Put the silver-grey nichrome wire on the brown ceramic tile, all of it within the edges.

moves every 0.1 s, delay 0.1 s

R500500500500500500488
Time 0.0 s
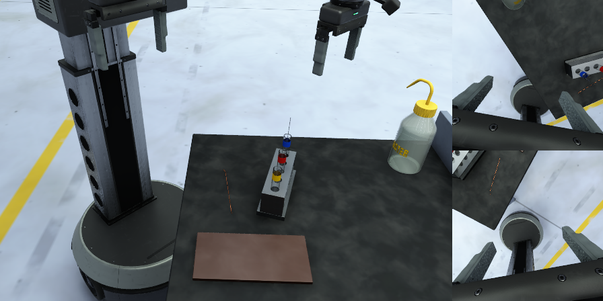C537 R460571412500600500427500431110e410497379 L560587444500600500427500431110e555503503

R510502502497499497500e506494505
R526506504492498491478e516486513
R539509506488497487500e525479520
R543511508487497486480e530478525
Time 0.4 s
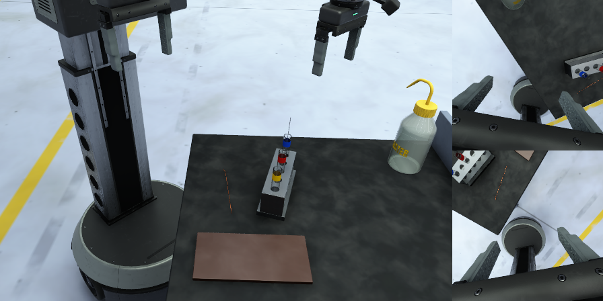C537 R468574413510599491429501430088e415492383 L560587443500600500428500431110e555503503

R543512508487497486500e533479529
R542513508487497485488e536484530
R541513507487497485500e539494528
R540514508487497485488
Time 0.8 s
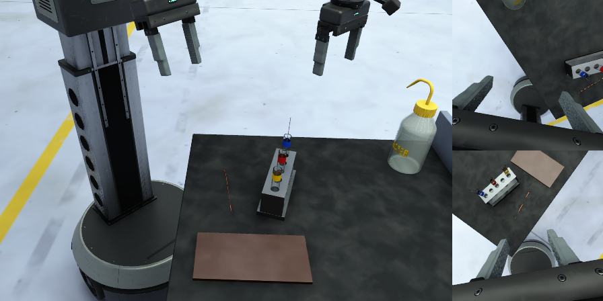C537 R485578415528592474432501427064e429486394 L560587444500600500428500431110e555503503

R540515508487497485500
R541516509487497485490e546513531
R540517508486497485500e547513536
R538518508486497485488e546518538
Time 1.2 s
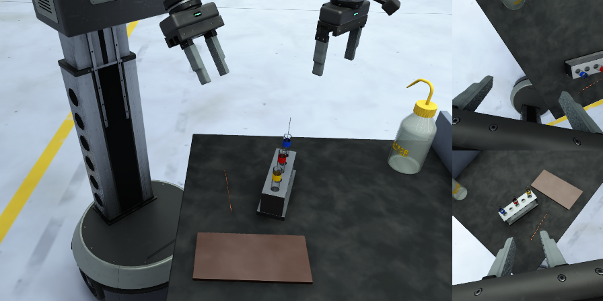C537 R501585418546580460435500424042e447491405 L560587444500600500428500431110e555503503

R537519507486497485500e545525538
R537520506487497485500
R536521505487497485500
R535523504487497485500
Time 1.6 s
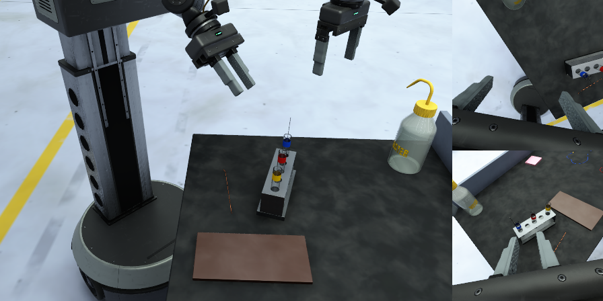C537 R515593420561561450437499422030e463502420 L560587444500600500428500431110e555503503

R532525501486497485500
R530526497487496485500e526555526
R522522496490497489500e516548512
R510512496495498494500
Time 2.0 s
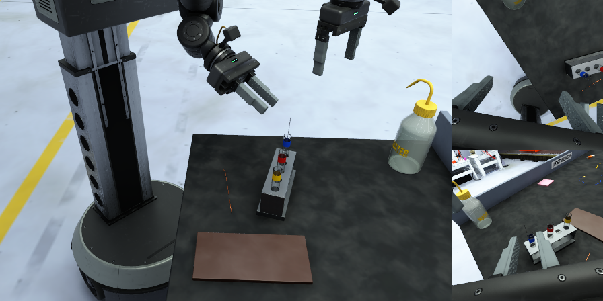C537 R527602420573540444441496420030e474521430 L560587444500600500428500431110e555503503

hold
hold
hold
hold
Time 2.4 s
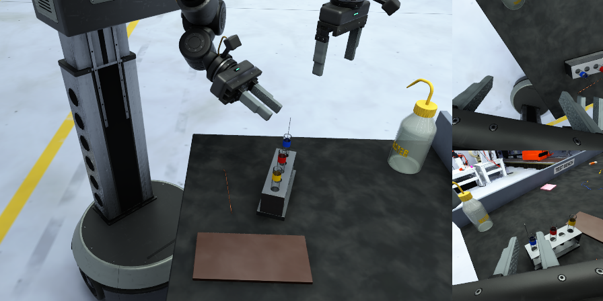C537 R527603419574538444441496419030e474523430 L560587444500600500428500431110e555503503

R502501499500500500494
R508505496499501500500
R514508491499501499490e498513489
R516509490e494514480
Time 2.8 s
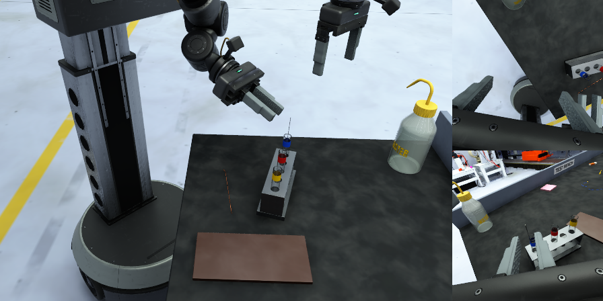C537 R530605418574537443440496420016e474525429 L560587444500600500428500431110e555503503

R514507489500500500493e493514476
R510505492e494510481
R507503494500500500500e494508485
R504501497
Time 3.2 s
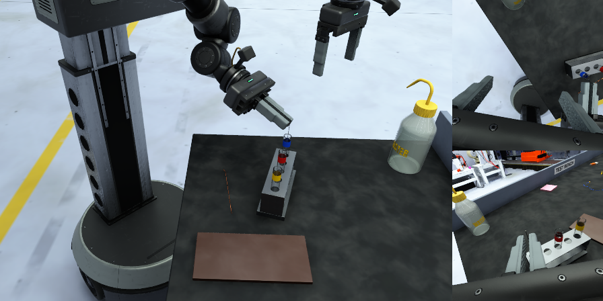C537 R535607415573537443440496420007e471530421 L560587443500600500428500431110e555503503

hold
hold
hold
hold
R499500499501499500500e496501491
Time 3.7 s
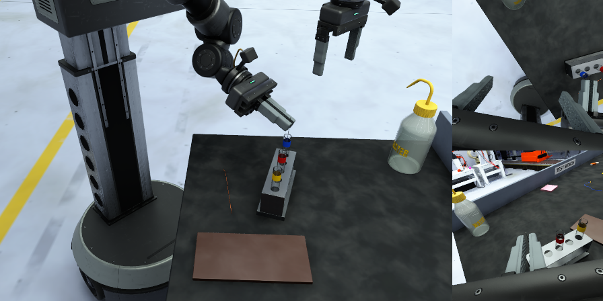C537 R535607414573537443440496420007e471530420 L560587444500600500428500431110e555503503

Re497503490
hold
hold
hold
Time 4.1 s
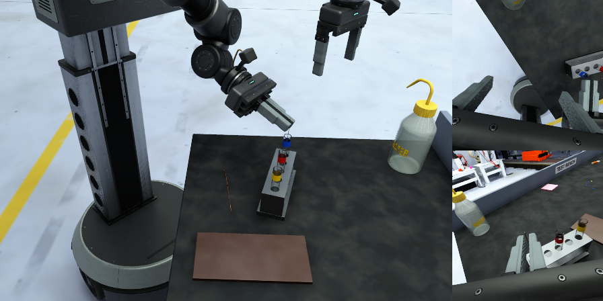C537 R535607414574537444441496420007e470531418 L560587443500600500428500431110e555503503

hold
R499500500500500500497
hold
hold
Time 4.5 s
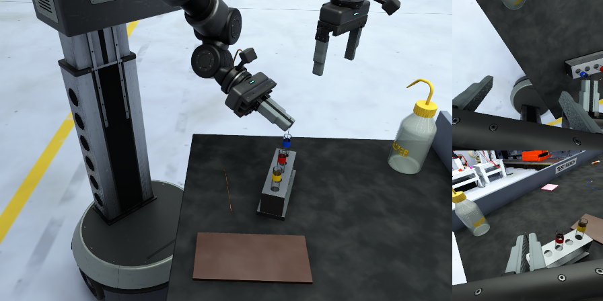C537 R535607414574537444441496420000e470531418 L560587444500600500428500431110e555503503

hold
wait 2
R500488499
R500475498
R500460498
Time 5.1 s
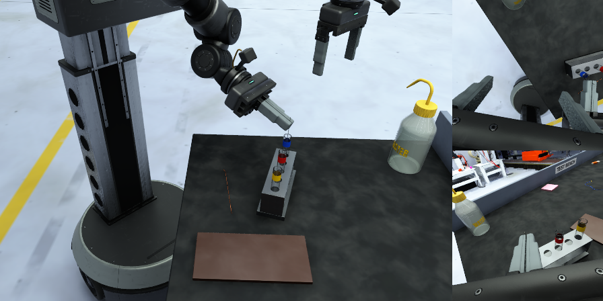C537 R535605414574537444441496420000e469527417 L560587444500600500428500431110e555503503

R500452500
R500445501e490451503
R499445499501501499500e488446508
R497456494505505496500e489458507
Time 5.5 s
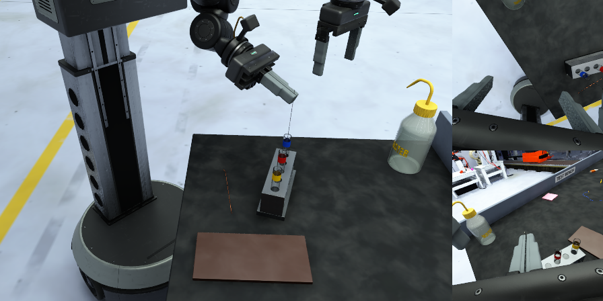C537 R535586413574537444441497419000e465509418 L560587444500600500428500431110e555503503

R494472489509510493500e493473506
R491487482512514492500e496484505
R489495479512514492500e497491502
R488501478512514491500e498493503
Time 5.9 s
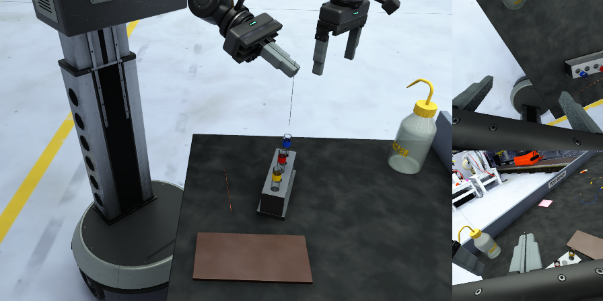C537 R532576409569538439431512429000e463501419 L560587444500600500428500431110e555503503

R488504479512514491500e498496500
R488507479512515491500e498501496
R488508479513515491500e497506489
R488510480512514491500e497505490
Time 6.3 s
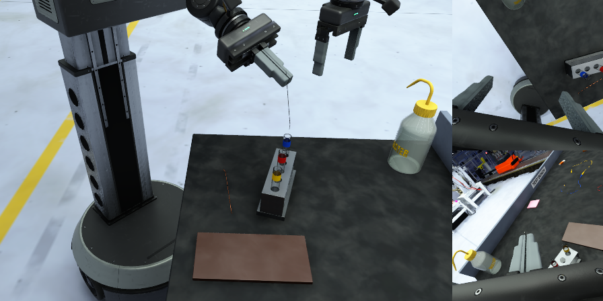C537 R527577400562541433421531447000e462501418 L560587444500600500428500431110e555503503

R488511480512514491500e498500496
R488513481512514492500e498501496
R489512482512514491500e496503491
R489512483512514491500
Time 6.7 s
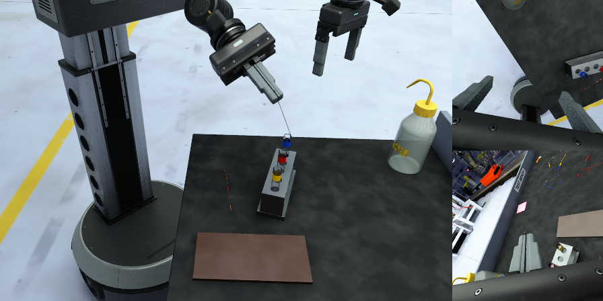C537 R523582392554545429418548469000e461502415 L560587444500600500428500431110e555503503

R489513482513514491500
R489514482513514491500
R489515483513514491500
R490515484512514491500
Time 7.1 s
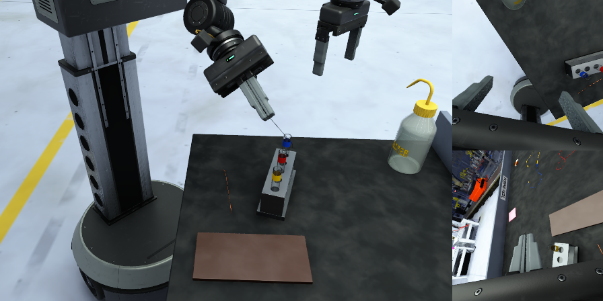C537 R519587386546551428422562494000e458506408 L560587444500600500428500431110e555503503

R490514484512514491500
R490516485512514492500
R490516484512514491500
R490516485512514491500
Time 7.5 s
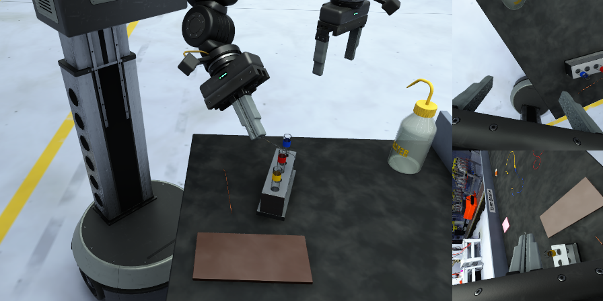C537 R515593379538558428431570520000e454510402 L560587444500600500428500431110e555503503

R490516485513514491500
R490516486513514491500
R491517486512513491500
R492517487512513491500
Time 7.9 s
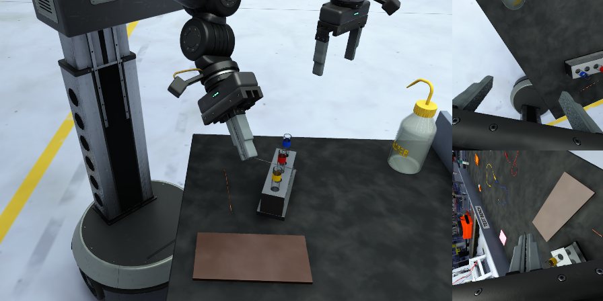C537 R511600373533566432446572544000e449515394 L560587444500600500428500431110e555503503

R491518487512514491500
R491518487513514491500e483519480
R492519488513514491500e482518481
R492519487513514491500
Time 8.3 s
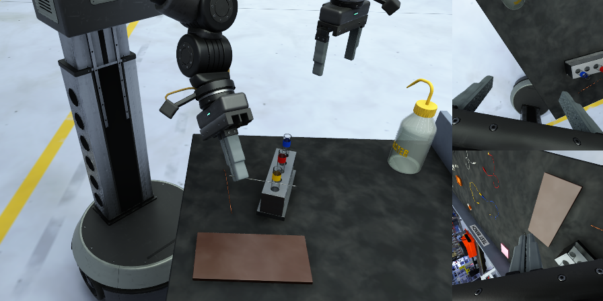C537 R508607368529573438466568564000e443522387 L560587444500600500428500431110e555503503

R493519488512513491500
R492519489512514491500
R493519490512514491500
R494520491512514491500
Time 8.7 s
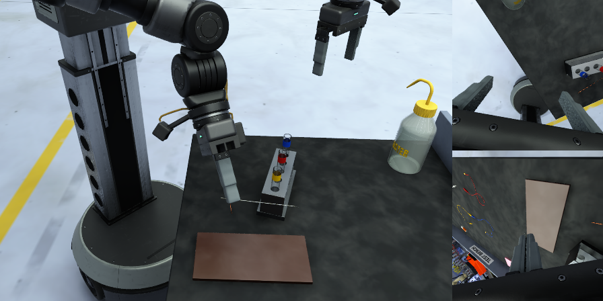C537 R505615364527579446488559580000e437528382 L560587444500600500428500431110e555503503

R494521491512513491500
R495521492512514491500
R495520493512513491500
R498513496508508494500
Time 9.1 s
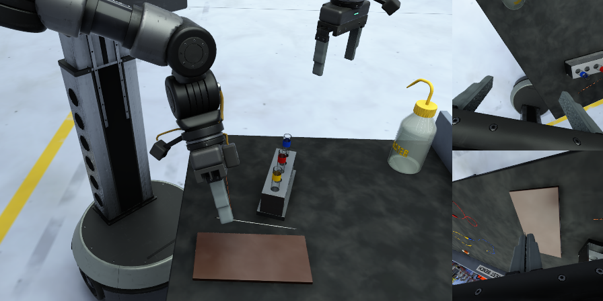C537 R502623360527584454510545589000e431535378 L560587444500600500428500431110e555503503

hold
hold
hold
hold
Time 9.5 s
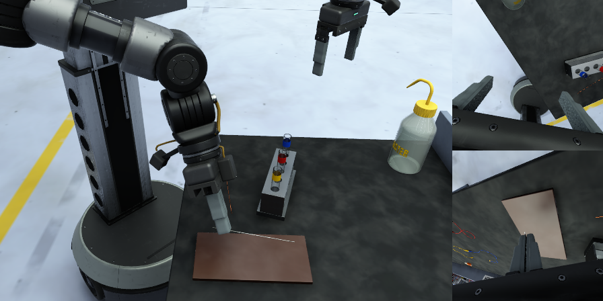C537 R502625360529586457516540590000e429536377 L560587444500600500428500431110e555503503

R499512499500501500500
R499523499
R499527500499501500500
R501520500
